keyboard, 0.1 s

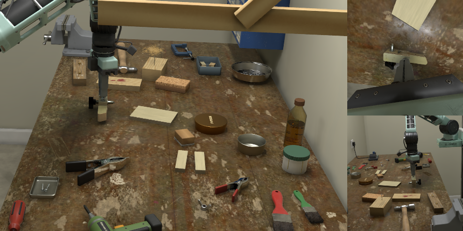R -173 674 1620, 0 100 0, 44 0 -90, 2. Camera 1651, 2 41 91, 100 -6 0

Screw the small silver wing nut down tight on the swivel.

> e13 x2
